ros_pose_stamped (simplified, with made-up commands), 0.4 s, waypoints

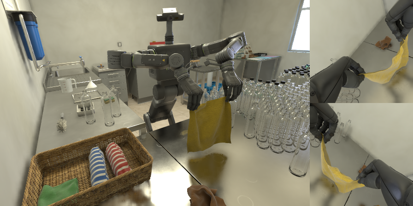R 546 -184 289, -1 4 -100, 99 16 0, 0, tips 13 46 125, 22 49 125, 1 51 127, -13 47 122, -28 49 110. L 559 9 295, -1 -2 -100, -96 29 1, 0, tips 15 -49 121, 22 -55 126, 4 -54 124, -12 -49 122, -27 -51 109. Base. Camera 1111 -640 604, -84 38 -38, 43 90 -4
right_pose: {position: {x: 0.5460, y: -0.1840, z: 0.2894}, orientation: {x: -0.646, y: -0.763, z: -0.013, w: 0.014}}
right_gripper: {position: 0.0000}
right_thumb: {thumb_x: 0.0127, thumb_y: 0.0457, thumb_z: 0.1246}
right_index: {index_x: 0.0220, index_y: 0.0492, index_z: 0.1253}
right_middle: {middle_x: 0.0012, middle_y: 0.0507, middle_z: 0.1267}
right_ring: {ring_x: -0.0126, ring_y: 0.0473, ring_z: 0.1218}
right_little: {little_x: -0.0278, little_y: 0.0491, little_z: 0.1095}
left_pose: {position: {x: 0.5586, y: 0.0087, z: 0.2946}, orientation: {x: 0.596, y: -0.803, z: 0.003, w: 0.010}}
left_gripper: {position: 0.0000}
left_thumb: {thumb_x: 0.0153, thumb_y: -0.0491, thumb_z: 0.1210}
left_index: {index_x: 0.0224, index_y: -0.0548, index_z: 0.1258}
left_middle: {middle_x: 0.0044, middle_y: -0.0536, middle_z: 0.1240}
left_ring: {ring_x: -0.0124, ring_y: -0.0492, ring_z: 0.1218}
left_little: {little_x: -0.0273, little_y: -0.0512, little_z: 0.1095}
base: {forward: 0.0000, left: 0.0000, turn_left: 0.000}

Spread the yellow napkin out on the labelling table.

right_pose: {position: {x: 0.5458, y: -0.1835, z: 0.2883}, orientation: {x: -0.641, y: -0.767, z: -0.005, w: 0.008}}
right_thumb: {thumb_x: 0.0193, thumb_y: 0.0791, thumb_z: 0.1080}
right_index: {index_x: 0.0188, index_y: 0.0311, index_z: 0.1172}
right_middle: {middle_x: 0.0048, middle_y: 0.0384, middle_z: 0.1204}
right_ring: {ring_x: -0.0126, ring_y: 0.0475, ring_z: 0.1218}
right_little: {little_x: -0.0278, little_y: 0.0495, little_z: 0.1095}
left_pose: {position: {x: 0.5593, y: 0.0094, z: 0.2883}, orientation: {x: 0.591, y: -0.807, z: 0.006, w: 0.006}}
left_gripper: {position: 0.0005}
left_thumb: {thumb_x: 0.0184, thumb_y: -0.0692, thumb_z: 0.1101}
left_index: {index_x: 0.0195, index_y: -0.0374, index_z: 0.1178}
left_middle: {middle_x: 0.0049, middle_y: -0.0479, middle_z: 0.1215}
left_ring: {ring_x: -0.0125, ring_y: -0.0491, ring_z: 0.1218}
left_little: {little_x: -0.0272, little_y: -0.0512, little_z: 0.1095}
